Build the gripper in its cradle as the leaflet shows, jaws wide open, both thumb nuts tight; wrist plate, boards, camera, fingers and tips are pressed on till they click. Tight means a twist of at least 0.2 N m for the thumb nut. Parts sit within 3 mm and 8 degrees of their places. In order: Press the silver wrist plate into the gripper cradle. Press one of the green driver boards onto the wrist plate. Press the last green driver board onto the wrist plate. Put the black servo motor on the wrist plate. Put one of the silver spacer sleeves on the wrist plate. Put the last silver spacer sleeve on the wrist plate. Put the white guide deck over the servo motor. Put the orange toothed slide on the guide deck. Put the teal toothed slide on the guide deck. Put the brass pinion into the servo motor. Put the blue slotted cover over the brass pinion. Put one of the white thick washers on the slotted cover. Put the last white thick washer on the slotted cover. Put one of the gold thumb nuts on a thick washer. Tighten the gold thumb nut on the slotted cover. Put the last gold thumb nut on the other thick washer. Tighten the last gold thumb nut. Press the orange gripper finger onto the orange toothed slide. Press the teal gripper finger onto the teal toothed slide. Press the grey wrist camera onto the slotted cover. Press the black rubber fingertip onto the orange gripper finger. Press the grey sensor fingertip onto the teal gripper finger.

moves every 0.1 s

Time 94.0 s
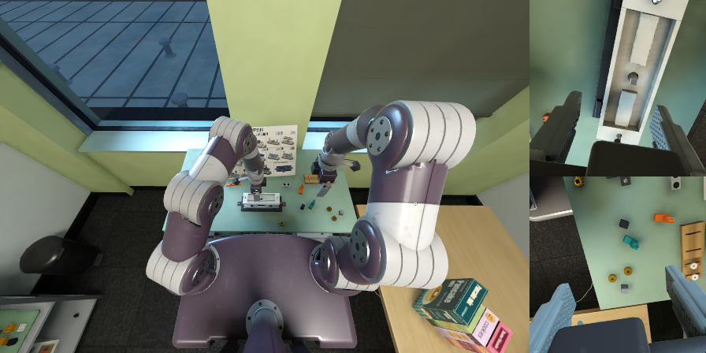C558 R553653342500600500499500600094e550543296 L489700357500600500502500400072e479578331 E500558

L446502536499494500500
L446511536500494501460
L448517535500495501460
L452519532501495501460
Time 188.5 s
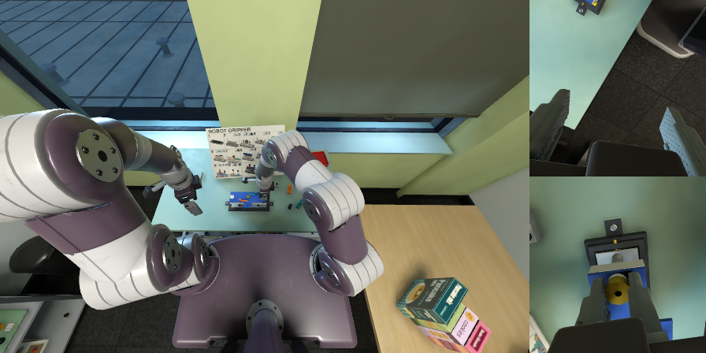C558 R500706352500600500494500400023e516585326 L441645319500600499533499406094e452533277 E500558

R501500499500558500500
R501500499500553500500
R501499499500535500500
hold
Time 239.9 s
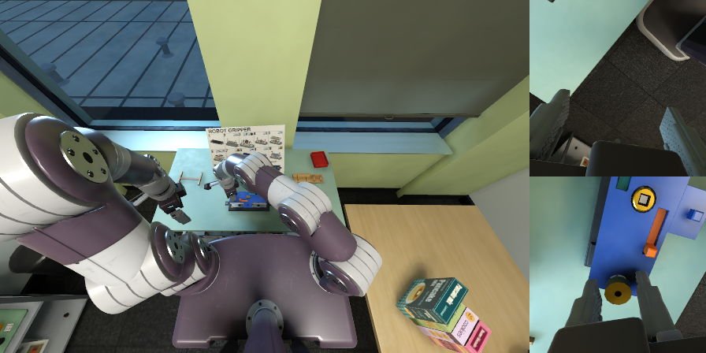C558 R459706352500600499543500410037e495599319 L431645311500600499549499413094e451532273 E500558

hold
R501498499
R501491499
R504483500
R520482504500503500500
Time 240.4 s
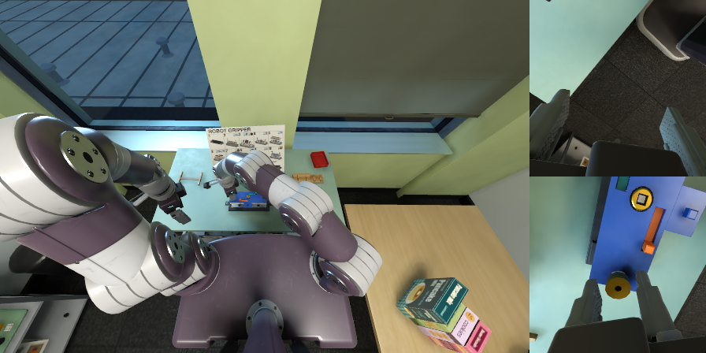C558 R460703352500600500543500410037e496596318 L431645311500600499549499413094e451532273 E500558

R538484508500506500500
R552489511500510500500
R559492513500512499500
R561495513500514499500
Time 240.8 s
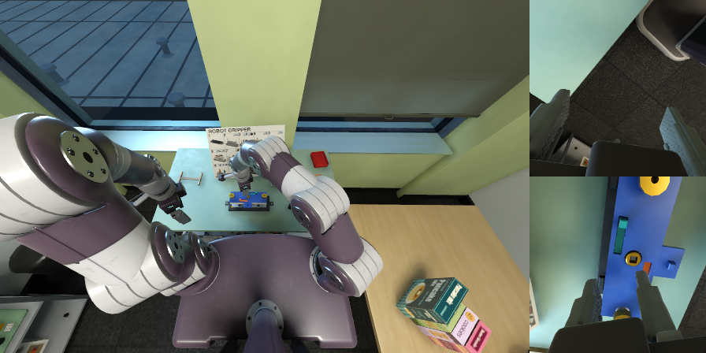C558 R479698357499600500531500405037e506586323 L431645311500600499549499413094e451532274 E500558

R561497513500515499521
R562500513499516499500
R562501513499517499500
R562502514500517499500
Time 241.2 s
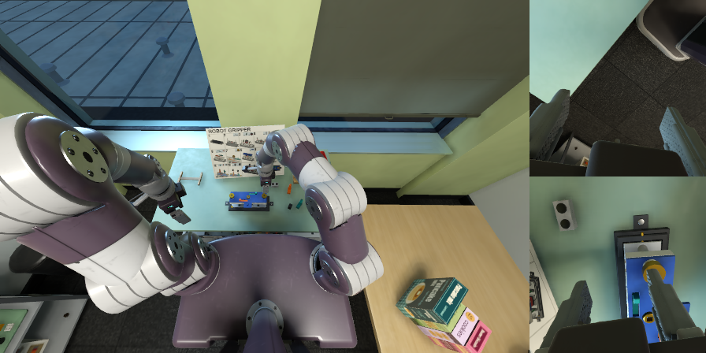C558 R504697363499600499508499400058e521582329 L430645311500600499549499413094e451532274 E500558

R561505513501515499500
R561508513500514499500
R557510512500513499500
R548513510500510499500
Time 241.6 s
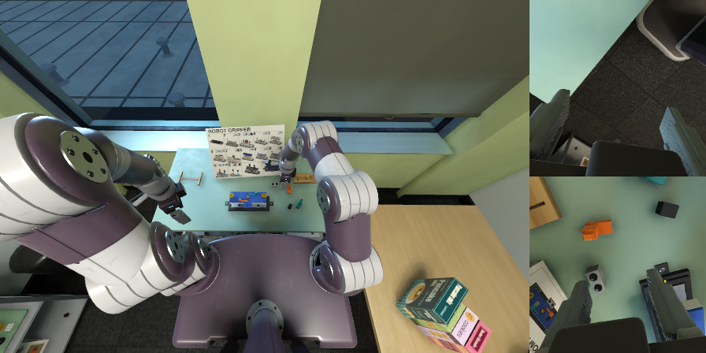C558 R528701369499600499487499401058e536584334 L430645311500600499549499413094e450532273 E500558

R537516508501507499500
R521516505
R509514502501502499500
R502508499
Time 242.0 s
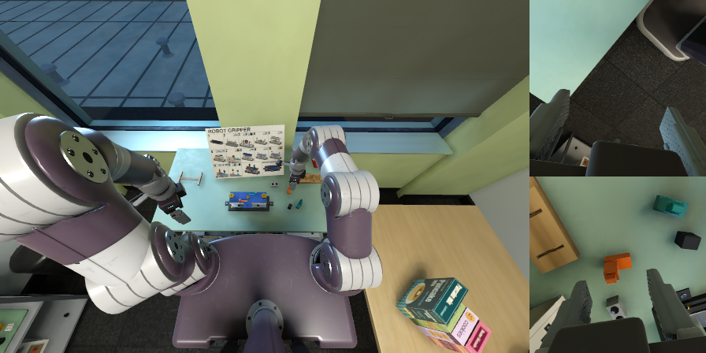C558 R538707372500600499481499402058e542590337 L430645311500600499549499413094e450532273 E500558

R501503499500500500500
hold
hold
hold
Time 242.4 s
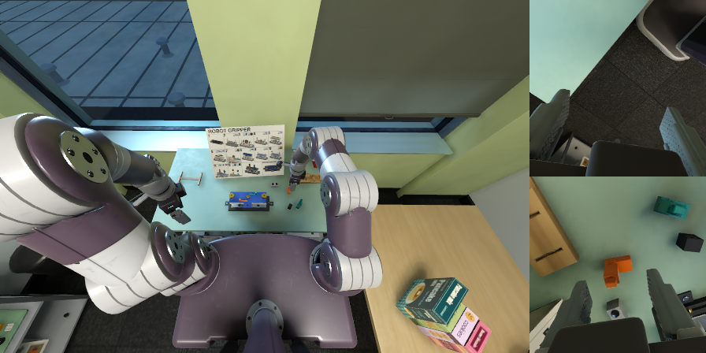C558 R539708372500600499481499402058e543590337 L430645311500600499549499413094e450532273 E500558

R497505500
R494513501
R494524501500501500500
R495532501
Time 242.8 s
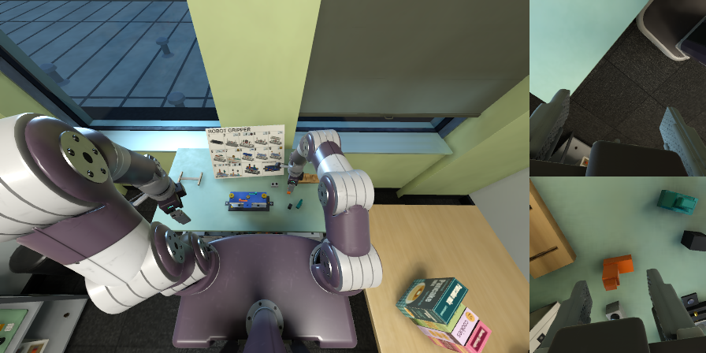C558 R537714372500600499480499402058e541596338 L430645311500600499549499413094e450532273 E500558

R498533500
R500530499501500500500
R500522499
R500514499
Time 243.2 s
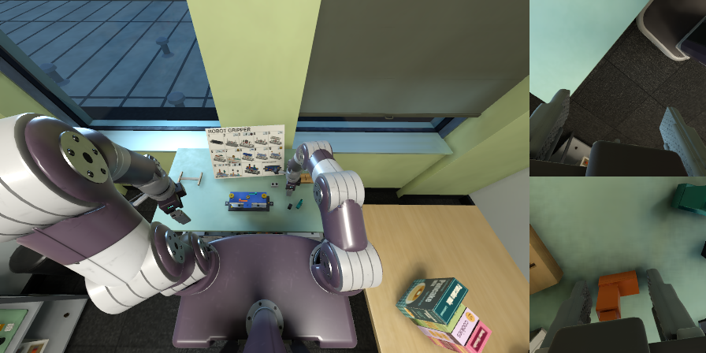C558 R536727372500600499480499402058e540608340 L430645311500600499549499413094e450532273 E500558

R500506499
hold
hold
R501499500500500500460
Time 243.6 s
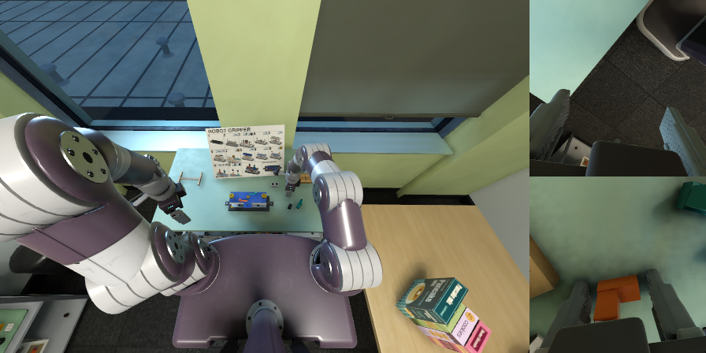C558 R536729372500600500480500402058e540609340 L430645311500600499549499413094e450532273 E500558

R501500499500500500460
R500500499500500500460
R500499499500500500490
R500499499500500500490
R500499499500500500490
hold
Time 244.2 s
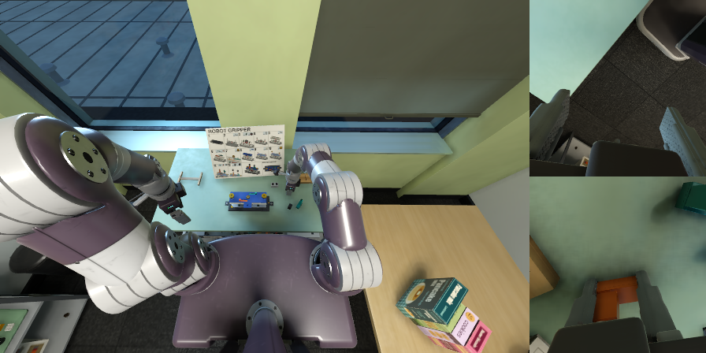C558 R536729372500600499480499402037e540610340 L430645311500600499549499413094e450532273 E500558

hold
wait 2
R500491500
R500480499
R496467497500499500500
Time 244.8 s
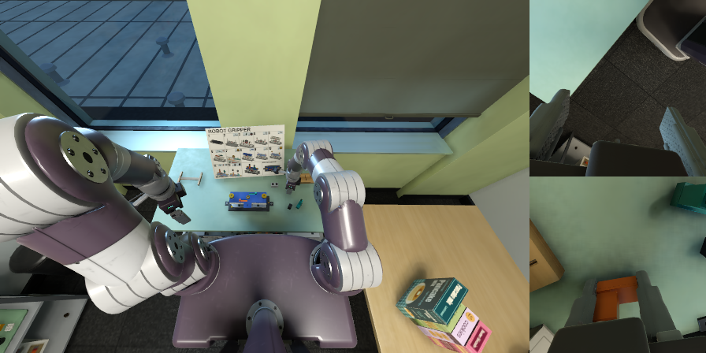C558 R536723372500600500480500402037e540606339 L430645311500600499549499413094e450532273 E500558

R491457496500498500500
R480450493500497500500
R469448489499496500500
R458455485499495500500
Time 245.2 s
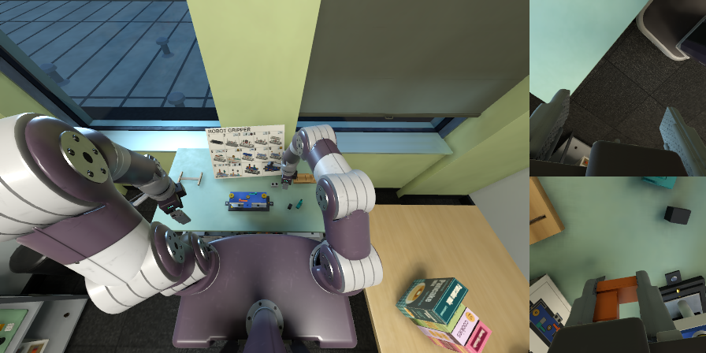C558 R526703369500600501485501401037e535588335 L430645311500600499549499413094e450532273 E500558

R450465482499495500500
R444476480499495500500
R441485479499495501500
R439492479499495501500
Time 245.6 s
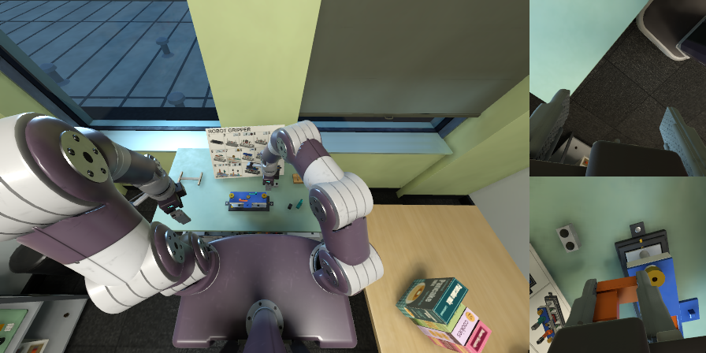C558 R503694361501600500492500400037e522579327 L430645311500600499549499413094e451532274 E500558

R438498478499495501500
R440505479500495501500
R444509480500496501500
R452512483500497501500
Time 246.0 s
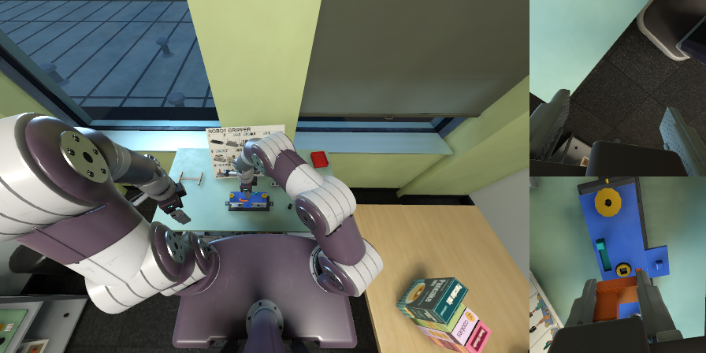C558 R479697353501600500498500400037e507583321 L430645311500600499549499413094e451532274 E500558

R463513486500498501500
R477513491500498501500
R490512495
R497508498
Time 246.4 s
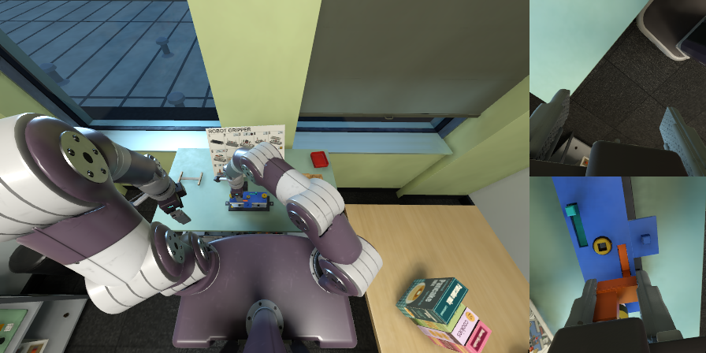C558 R470702350501600499500499400037e500589319 L431645311500600499549499413094e451532274 E500558

hold
hold
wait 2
R500501499
R500504499
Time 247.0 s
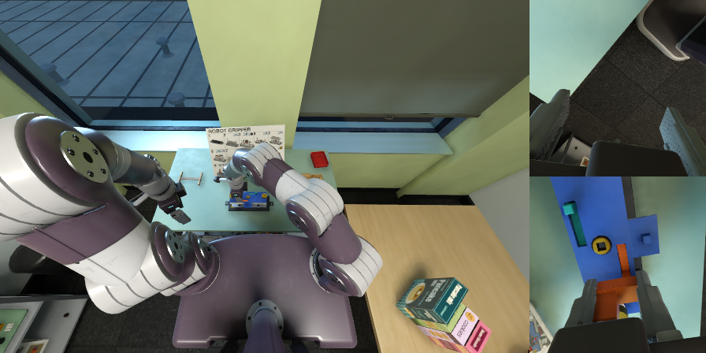C558 R470703350500600500500500400037e500590319 L430645311500600499549499413094e451532274 E500558

R500504499
R501502499
R502501500
hold
